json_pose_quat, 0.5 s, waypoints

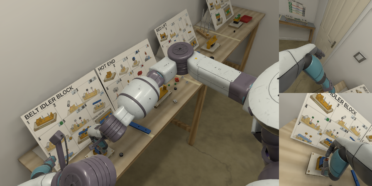R 757 -36 65, -1 -1 -100, 88 -47 0, 8, tips 24 38 133, 27 78 135, 9 54 91. L 698 345 424, 66 -44 -61, -42 -89 19, 119, tips 21 13 152, 30 -130 154, 6 -130 154. Base. Camera 294 543 1017, 31 -69 -65, -91 -41 0
{"right": {"position": [0.757, -0.036, 0.065], "rotation": [0.003, 0.857, 0.516, -0.006], "gripper": 0.008, "thumb": [0.024, 0.038, 0.133], "index": [0.027, 0.078, 0.135], "middle": [0.009, 0.054, 0.091]}, "left": {"position": [0.698, 0.345, 0.424], "rotation": [0.179, 0.885, -0.154, 0.402], "gripper": 0.119, "thumb": [0.021, 0.013, 0.152], "index": [0.030, -0.130, 0.154], "middle": [0.006, -0.130, 0.154]}, "base": [0.000, 0.000, 0.000]}

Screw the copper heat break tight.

{"right": {"position": [0.759, -0.036, 0.066], "rotation": [-0.001, 0.518, 0.855, -0.001], "thumb": [0.024, 0.037, 0.133], "index": [0.027, 0.079, 0.135], "middle": [0.009, 0.055, 0.092]}, "left": {"position": [0.697, 0.343, 0.424], "rotation": [0.176, 0.885, -0.154, 0.402]}}
